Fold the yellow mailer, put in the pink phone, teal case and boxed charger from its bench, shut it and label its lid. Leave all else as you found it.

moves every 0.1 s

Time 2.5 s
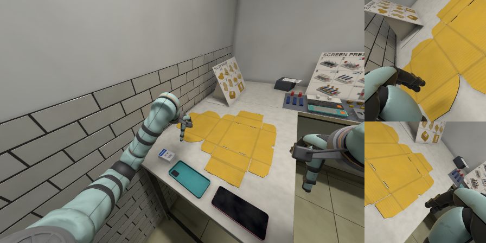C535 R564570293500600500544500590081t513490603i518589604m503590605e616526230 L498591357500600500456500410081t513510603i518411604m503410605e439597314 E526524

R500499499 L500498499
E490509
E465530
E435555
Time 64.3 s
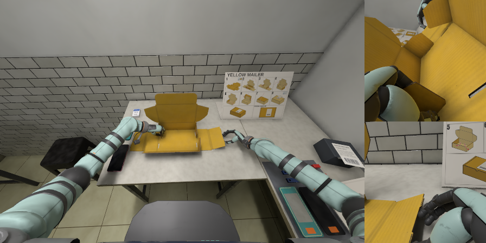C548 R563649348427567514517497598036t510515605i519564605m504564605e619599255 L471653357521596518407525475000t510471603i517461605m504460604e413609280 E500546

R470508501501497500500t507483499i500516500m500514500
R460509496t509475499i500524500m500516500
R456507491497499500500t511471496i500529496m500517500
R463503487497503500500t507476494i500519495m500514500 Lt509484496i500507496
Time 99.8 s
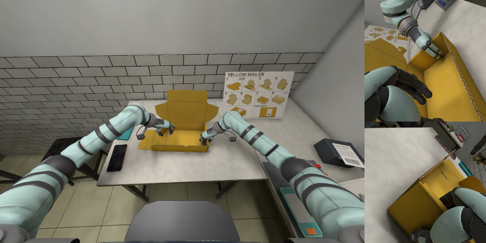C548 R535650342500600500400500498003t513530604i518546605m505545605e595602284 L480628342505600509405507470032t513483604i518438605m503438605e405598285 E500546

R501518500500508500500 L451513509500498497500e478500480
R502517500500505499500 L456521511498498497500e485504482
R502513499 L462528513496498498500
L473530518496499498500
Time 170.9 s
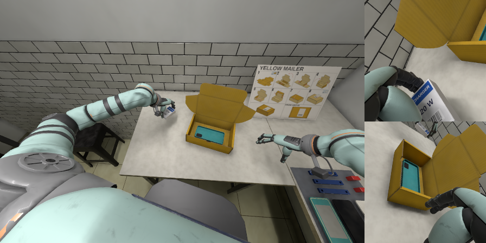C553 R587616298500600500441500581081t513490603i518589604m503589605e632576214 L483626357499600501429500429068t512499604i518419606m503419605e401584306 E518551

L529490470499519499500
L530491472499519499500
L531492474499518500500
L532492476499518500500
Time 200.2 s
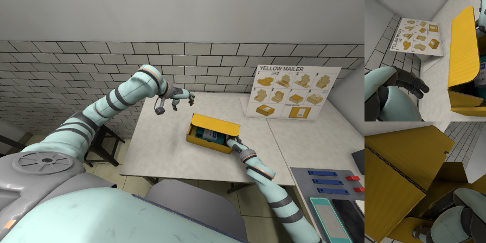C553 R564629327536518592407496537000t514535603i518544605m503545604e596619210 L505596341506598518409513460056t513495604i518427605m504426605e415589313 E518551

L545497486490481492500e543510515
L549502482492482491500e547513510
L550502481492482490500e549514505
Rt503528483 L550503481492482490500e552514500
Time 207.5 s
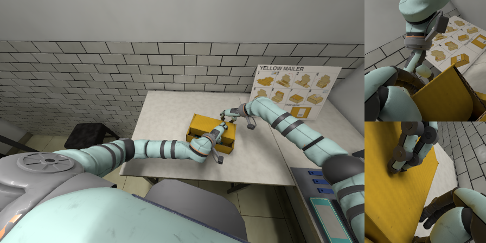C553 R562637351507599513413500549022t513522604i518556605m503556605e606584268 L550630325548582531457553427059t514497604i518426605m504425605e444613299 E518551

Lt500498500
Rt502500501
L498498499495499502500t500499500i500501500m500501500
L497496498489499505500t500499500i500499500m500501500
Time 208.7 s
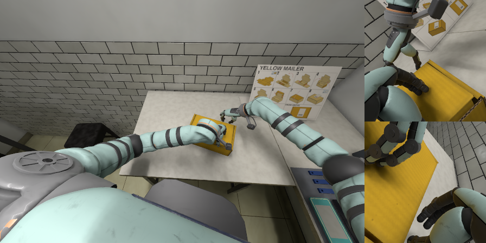C553 R562637351507599513413500550022t513522604i518556605m503556605e606584268 L547631319523597488450501413061t513497605i517425606m504421605e452611302 E518551

L499507497490500506500m499510500
hold
hold
L499501499499500500500
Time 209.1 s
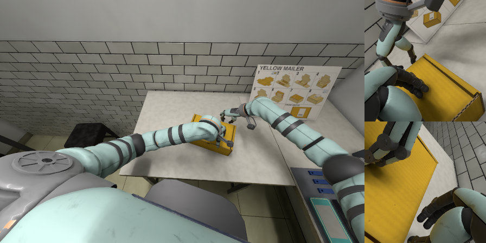C553 R562637351507599513413500550022t513522604i518556605m503556605e606584268 L547632319520596482450494414059t513497605i518425606m503426605e455611302 E518551

hold
Lm500503501
hold
E490498
Lm499502501 E466493
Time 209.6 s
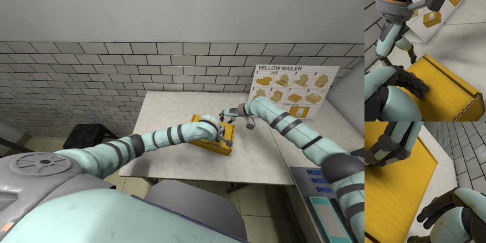C553 R559637352507599514412500548022t513522604i518556605m503556605e605584270 L545632320520596482452494412059t513497605i518425606m504426605e453611301 E517551

L500501498m499501501 E433488
E400482
E375478
Lm500500501 E362475
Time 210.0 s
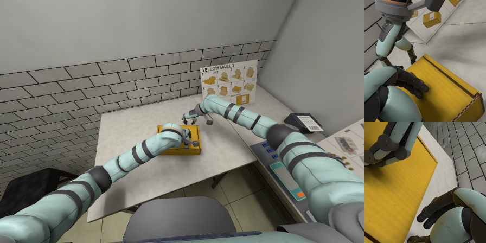C548 R503638364501599515400500506022t513522604i518556605m503556605e579586309 L503634329526596492494494400059t513497605i518425606m503426605e428612273 E492546

E362475
E375478
Lm500499501 E401482
E436489
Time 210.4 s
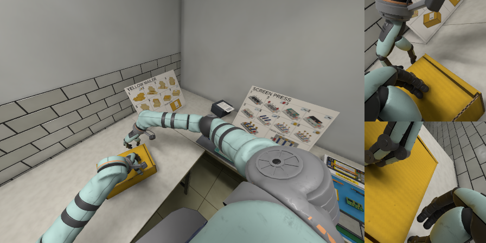C543 R436640346493599514410500455022t513522604i518556605m503556605e529588336 L454636315526596506544494410059t513497605i518425606m503426605e417614230 E462541

hold
Lm500499501
Lm500498501
hold
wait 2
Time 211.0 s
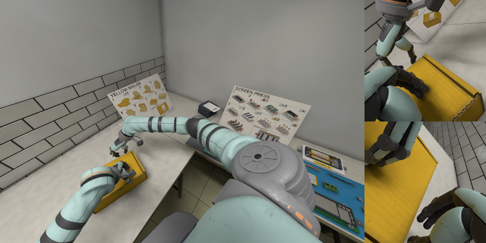C542 R428640341492599513414500449022t513522604i518556605m503556605e521588338 L448636311526596508551494414059t513497605i518425606m504426605e417614223 E458540

R499488502t500499500i500501500m500501500 L503491496m500500501
R497477505 L504482492500502500500t500496500i500504500m500505501
R499474506500501501500 L494477492499509502500m500504500
R506477507500503502500 L481476492499517505500m500505499
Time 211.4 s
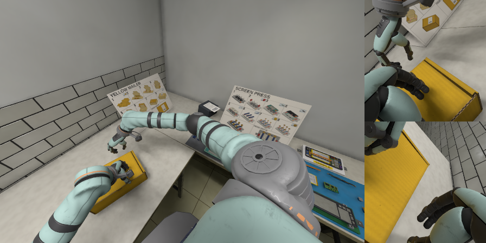C542 R427633342492599513414499449024t513521604i518557605m503557605e521584339 L447630309525597506546494411054t513494605i517427606m504428606e415613223 E458540

R522484514499507504500 L470476493500524507500t500496500i500504500m500503499
R538492520498511507500 L465477493500528507500i500504500
R546495523497513508500 L464477493500529507500t499500500i500499500
R549495524497513508500 L465477493501529508500t500492499i500505499m500504499
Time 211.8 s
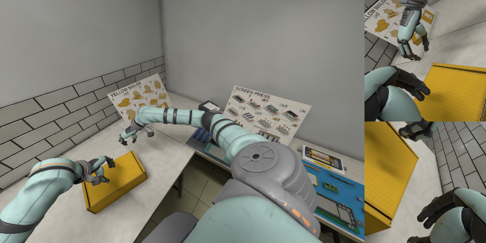C542 R441629351484598512408490463024t513521604i518557605m503557605e540584343 L433620306515599498507497400048t513491605i517431606m504431605e401602219 E458540

R549495524498513509500e555497498 L464477493502529508500t500499500i500501500m500501500
R547496523499513509500 L463477492503528507500t500494500i500505500m500502500
R546496523499513508500 L462478491504529507500t500502500i500499500m500499500
R546496523499513508500 L465479492505527506500m500499500
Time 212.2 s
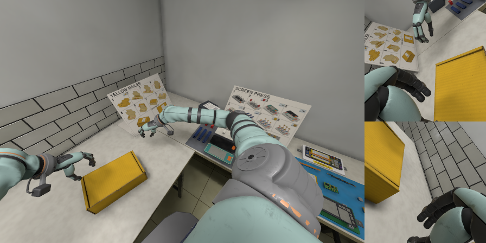C542 R462627362474595514404477482024t513521604i518557605m503557605e564582340 L415611303502600499464500407041t513487605i517434605m504433605e391592215 E458540

R547496523500513508500 L478486495503517504500
R547496523501513509500 Lt500501500
R547496522501513509500
R547496523501513508500
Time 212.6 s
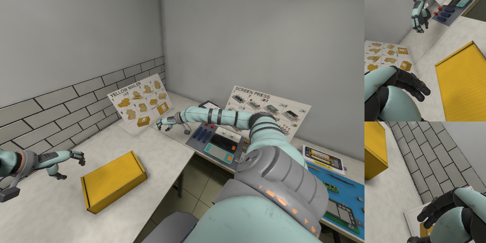C542 R482625372465591521407464501024t513521604i518557605m503557605e583578333 L410608302499600501451501413045t513490604i517432605m504432605e390589215 E458540

R547496523502513508500
R546496522503514509500
R545496522503514509500
R545496523503514508500
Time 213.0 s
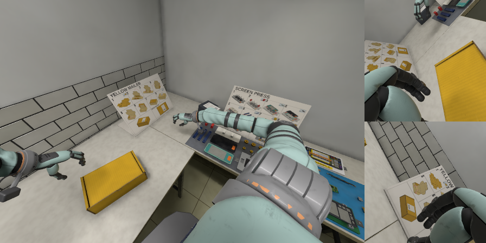C542 R502624383459585532414452518024t513521604i518557605m503557605e596581321 L410608302499600501451500413045t513490604i517432605m504432605e389589215 E458540

R546496523503514508500
R547496523504514508500
R547497522505514507500
R546497522505514507500e501524477
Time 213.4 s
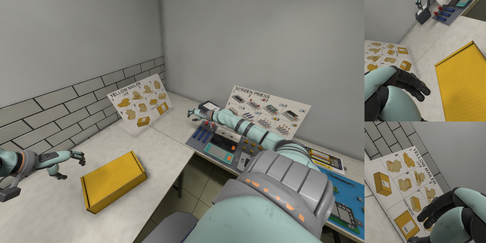C542 R523622394457578545426441532024t513521604i518557605m503557605e600592309 L410608302499600501451500413045t513490604i517432605m504432605e389589215 E458540

R545497522505514507500e497523481
R545497521505514507500e492524484
R545497522506514507500e489523487
R545497522506514507500
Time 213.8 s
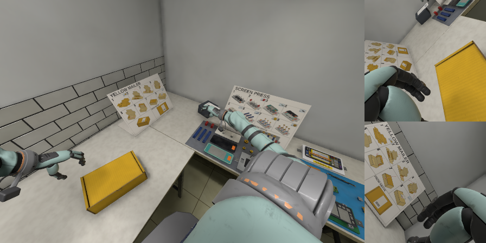C542 R544620405460570560440431541024t513521604i518557605m503557605e598602302 L410608302499600501451500413045t513490604i517432605m504432605e389589215 E458540

R544497522506514507500
R543497522506515507500
R544497522506515506500
R540497520506513505500
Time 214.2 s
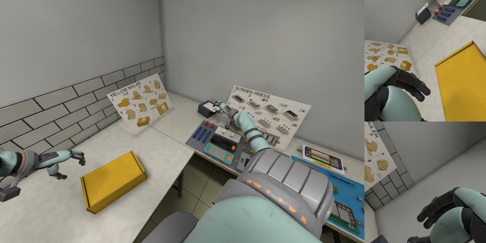C542 R564618415468560573457422545024t513521604i518557605m503557605e591609302 L410608302499600501451500413045t513490604i517432605m504432605e389589215 E458540

R523499512504508503500
R506500503
hold
hold
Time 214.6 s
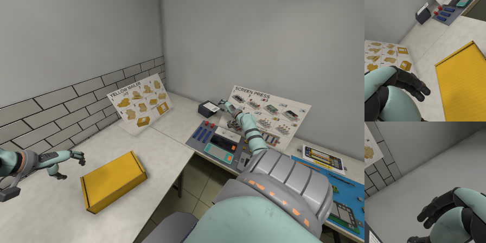C542 R571618419472557577462419545024t513521604i518557605m503557605e587610303 L410608302499600501451500413045t513490604i517432605m504432605e389589215 E458540

hold
hold
L499499499
R498498499
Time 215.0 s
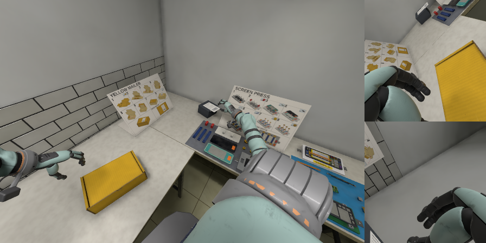C542 R570618419472557577462419545024t513521604i518557605m503557605e587610303 L409608302499600501451500413045t513490604i517432605m504432605e389589215 E458540

R498498499 L499499498
hold
L500499498
hold
R500500498 L500501499
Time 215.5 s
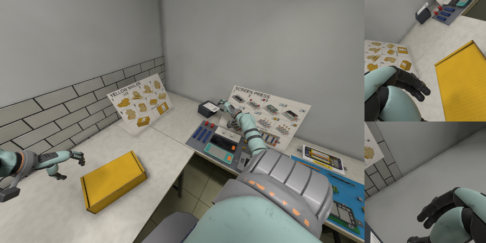C542 R570618419472557577462419545024t513521604i518557605m503557605e587611304 L409608302499600501451500413045t513490604i517432605m504432605e389589215 E458540

R500507499e488516501 L500508499e493498498
R500515499e481529503 L500516499e486500496
R499522499e481534503 L499523499500500499500e486506497
R499525500e483532504 L499525499e488508497
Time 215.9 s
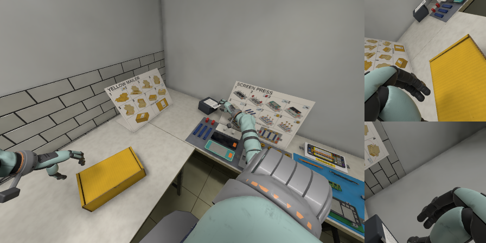C543 R572619417472557577462419545024t513521604i518557605m503557605e582613302 L411609300499600501451500413045t513490604i517432605m504432605e387583211 E458540

R500523499e486529503 L499524498e490510498
R500519498500501500500e490526502 L500520498e491511499
R500516498e493523502 L501516498e491510501
R501514498e495523502 L501513498e491508501
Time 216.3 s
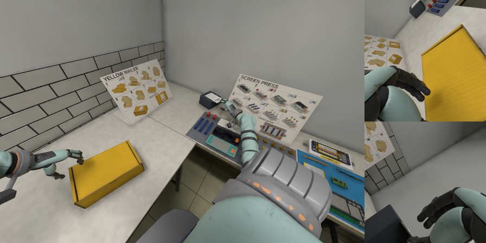C544 R575619414472557577463419546024t513521604i518557605m503557605e581615300 L414609297499600501451500413045t513490604i517432605m504432605e386577208 E458540

R500508499e497521502 L500508498e490504501
R500500499501500501500e497511502 L500501498e494497501
Re497502501
hold
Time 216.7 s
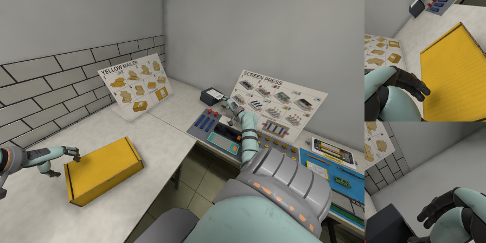C545 R577616412472556578463419545024t513521604i518557605m503557605e581616299 L416606295499600501451501413045t513490604i517432605m504432605e384573206 E458540

hold
hold
R498497499 L499498499500500501500
R499491499e497494502 L499491499e500486500
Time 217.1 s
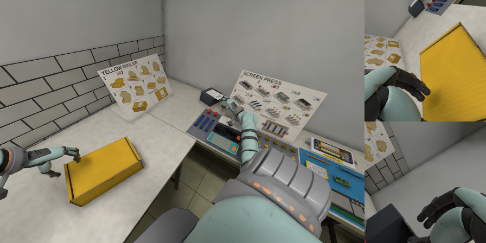C545 R576616412472556578463419545024t513521604i518557605m503557605e581616299 L416605296499600501451500413045t513490604i517432605m504432605e384573206 E458540

R500482499e496485502 L500482499501500500500e501473498
R501477498e496479502 L501477498e503469498
R501479497e496478501 L501480497e504472499
R500485498e497482501 L500486498e503479500
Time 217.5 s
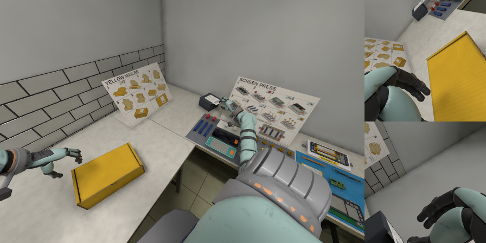C543 R573617415472556578463419545024t513521604i518557605m503557605e576618303 L413606299498600502451501413045t513490604i517432605m504432605e381570208 E458540

Re498491502 Le502490501
hold
L499500500
L500499499500500500500
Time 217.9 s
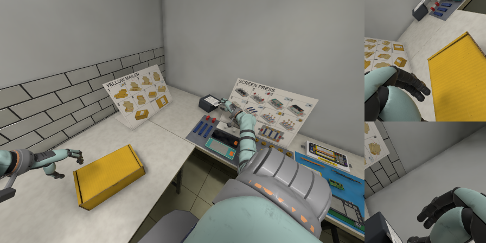C543 R573618416472556578463419545024t513521604i518557605m503557605e576617303 L412607299499600502451501413045t513490604i517432605m504432605e382569208 E458540

R500497498 L500498498
R500499499
R500514507499499499500
R500530517499498498500
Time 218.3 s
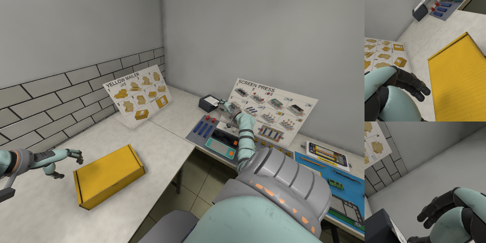C543 R573623419471557577462420545024t513521604i518557605m503557605e574617306 L412607299499600502451501413045t513490604i517432605m504432605e382569209 E458540

R499525523499499498500
R499511524
R498502521
R496497518
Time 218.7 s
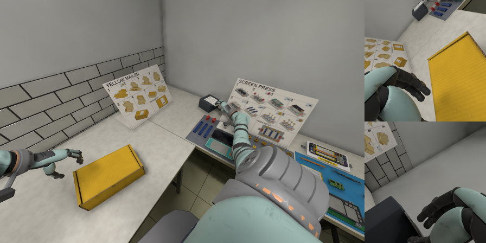C543 R572628429471558577461420545024t513521604i518557605m503557605e571609318 L412607299499600502451501413045t513490604i517432605m504432605e382568208 E458540

R498496510
R499497502
R500498499
hold
Rt500503500i500498500m500498500
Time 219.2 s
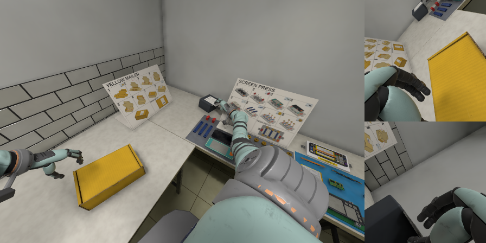C543 R572628431472558576461420546024t513521604i518557605m503557605e570605322 L412607299499600502451501413045t513490604i517432605m504432605e382569208 E458540

Rt500505500i500496500m500495500
Rt500505500i500496500
Rt500505500i500496500m500495500
Rt500504500i500496500m500495500
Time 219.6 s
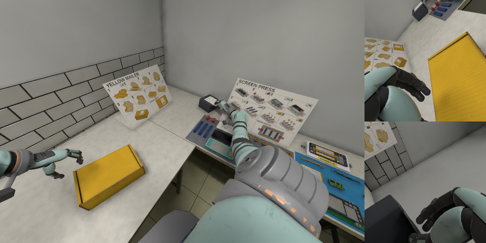C543 R572628431472558576461420546013t513527605i518553605m503552605e570605322 L412607299499600502451501413045t513490604i517432605m504432605e382569208 E458540

Rt500504500i500495500m500495500
Rt500504500i500495500m500495500
Rt500504500i500495500m500495500
Rt500505500i500495500m500495500
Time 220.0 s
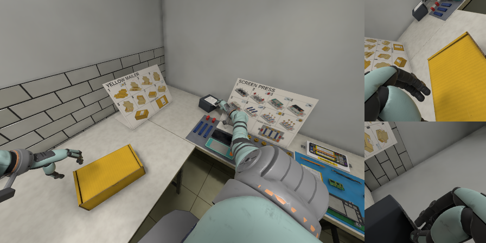C543 R572628431472558576461420546004t513530605i518548606m503546606e570605322 L412607299499600502451501413045t513490604i517432605m504432605e382568208 E458540

Rt500505500i500499500m500495500
Rt500504499i500499499m500499499
Rt500507497i499495498m501497498
Rt501511495i499491497m501496497
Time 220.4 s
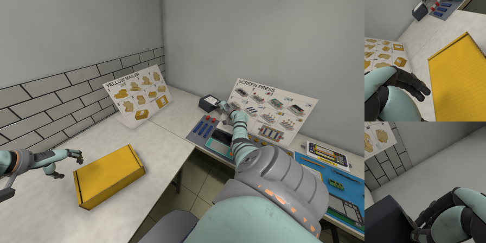C543 R572628431472558577461420546002t513532605i518547605m503545606e570605322 L412607299499600502451501413045t513490604i517432605m504432605e382569209 E458540

Rt501514495i499489496m501494497
hold
hold
Rt501511496m500493497
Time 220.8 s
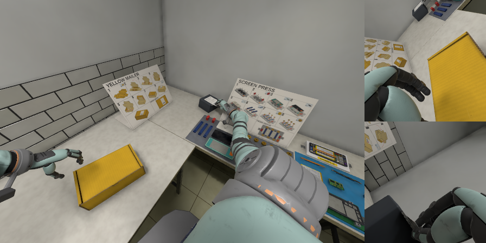C543 R572628431472558577461420545000t513534604i518546605m504545606e570605323 L412607299499600502451501413045t513490604i517432605m504432605e382569209 E458540

R501494497
R502486495
R503482493
R504478491 L501498497500500500500
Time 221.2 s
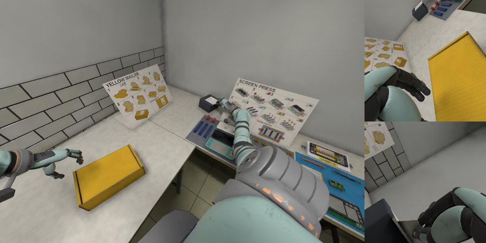C543 R573623429472558576461421546000t513535604i517544605m503543605e572607319 L412607299499600501451501413045t513490604i517432605m504432605e382568208 E458540

R503472487t500506498i500496499m501497499
R500467483
R499464481t500507497i500494498m501497498
R498463481t501509496i499493497m500496497
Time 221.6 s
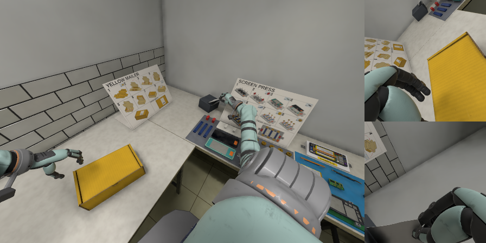C543 R573609423472558576460421546000t513535604i518544605m504543605e578611311 L412607299499600501451501413045t513490604i517432605m504432605e382568209 E458540

R494464481499500500500t501510496
R490464482498500499500
R481465483496500498500
R472466484494501497500
